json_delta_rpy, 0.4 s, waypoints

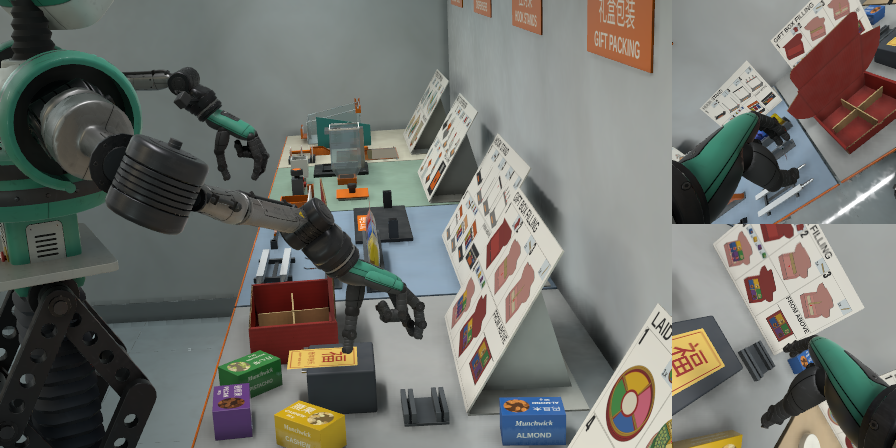R 405 -353 146, 0 -15 -99, 100 -1 0, 96, tips 15 -11 123, 23 105 125, 6 105 125, -10 40 66, -21 39 59. L 417 281 293, -1 -1 -100, -87 50 0, 45, tips 15 -17 125, 24 -77 126, 7 -77 126, -10 -41 66, -21 -39 59. Base. Camera -198 -1546 697, 40 88 -26, 90 -43 -6

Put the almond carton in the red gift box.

{"right": {"position": {"x": 102.2, "y": -111.6, "z": -20.3}, "rotation": {"roll": 2.5, "pitch": -0.5, "yaw": -25.4}, "thumb": {"thumb_x": 0.1, "thumb_y": -0.1, "thumb_z": 0.2}, "index": {"index_x": 0.0, "index_y": 0.0, "index_z": 0.1}, "middle": {"middle_x": 0.0, "middle_y": 0.2, "middle_z": 0.0}, "ring": {"ring_x": -0.1, "ring_y": -0.7, "ring_z": -0.2}, "little": {"little_x": 0.2, "little_y": 0.2, "little_z": -0.3}}, "left": {"position": {"x": 0.1, "y": 0.1, "z": -0.1}, "thumb": {"thumb_x": 0.1, "thumb_y": 0.2, "thumb_z": 0.0}, "ring": {"ring_x": 0.0, "ring_y": 0.3, "ring_z": -0.3}, "little": {"little_x": 0.2, "little_y": 0.0, "little_z": 0.1}}}
